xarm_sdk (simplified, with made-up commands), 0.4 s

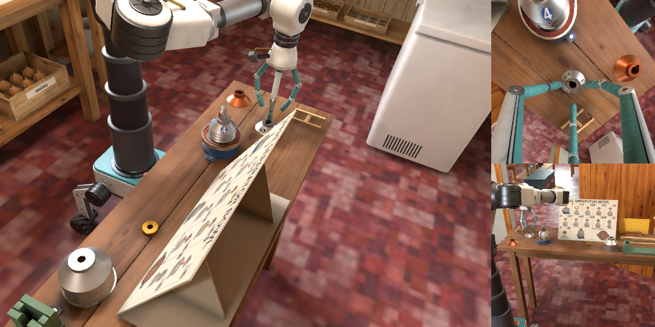R 552 -70 73, -1 0 -100, -20 98 0, 55, tips 0 -34 199, 29 17 199, -29 17 199. Base. Camera 751 -942 715, -20 69 -70, 92 38 11
arm.set_servo_cartesian([551.7, -69.6, 72.8, -179.8, -0.5, -168.4])
arm.set_gripper_position(269)
arm.move_thumb(0.0, -33.9, 199.2)
arm.move_index(29.4, 17.3, 199.3)
arm.move_middle(-29.4, 17.4, 199.5)
base.move(0.0, 0.0, 0.0)

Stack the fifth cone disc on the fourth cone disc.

arm.set_servo_cartesian([552.5, -69.4, 58.2, -179.9, 0.0, -168.3])
arm.set_gripper_position(270)
arm.move_thumb(0.0, -33.7, 199.2)
arm.move_index(29.5, 17.2, 199.2)
arm.move_middle(-29.5, 17.3, 199.4)
base.move(-0.1, 0.1, 0.0)
